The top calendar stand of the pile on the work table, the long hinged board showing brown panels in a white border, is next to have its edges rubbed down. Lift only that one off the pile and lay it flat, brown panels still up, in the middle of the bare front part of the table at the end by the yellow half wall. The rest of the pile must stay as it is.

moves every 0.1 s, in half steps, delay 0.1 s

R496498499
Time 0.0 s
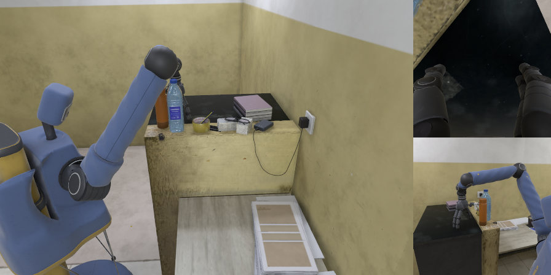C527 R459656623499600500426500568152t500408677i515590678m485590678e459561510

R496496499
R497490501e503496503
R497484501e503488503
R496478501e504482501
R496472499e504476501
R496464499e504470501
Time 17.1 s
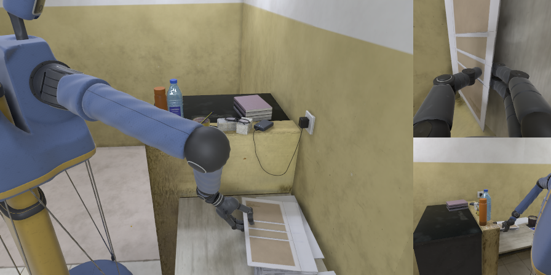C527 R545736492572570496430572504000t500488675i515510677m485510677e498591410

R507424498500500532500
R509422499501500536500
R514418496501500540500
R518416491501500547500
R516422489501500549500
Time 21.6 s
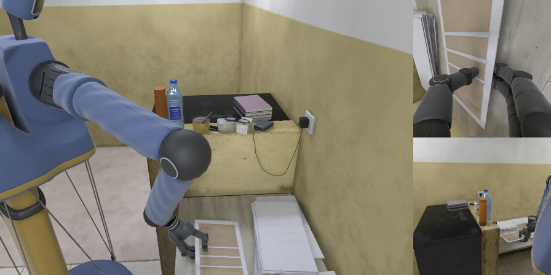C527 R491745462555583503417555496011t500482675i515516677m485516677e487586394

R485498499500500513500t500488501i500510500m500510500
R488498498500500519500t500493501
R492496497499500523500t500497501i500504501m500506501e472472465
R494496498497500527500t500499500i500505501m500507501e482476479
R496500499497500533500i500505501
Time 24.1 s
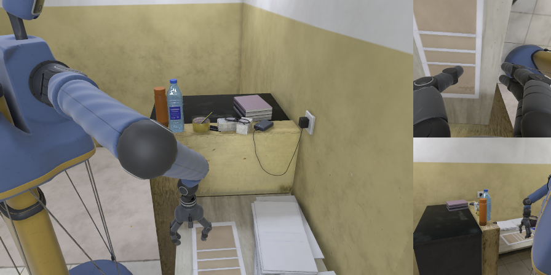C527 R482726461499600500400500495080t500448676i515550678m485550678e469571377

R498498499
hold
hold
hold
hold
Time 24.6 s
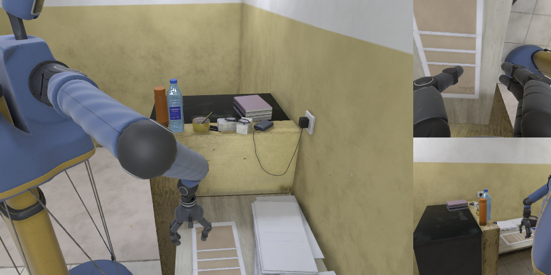C527 R482726461499600500400500495080t500448676i515550678m485550678e469571377

hold
hold
hold
hold
hold
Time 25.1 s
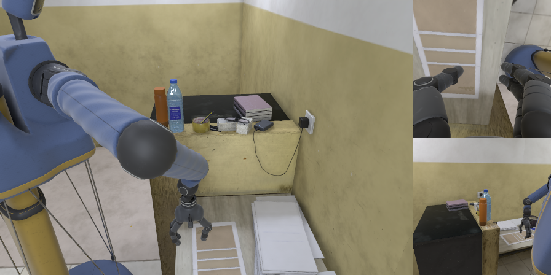C527 R482726461500600500400500495080t500448676i515550678m485550678e469571377

done
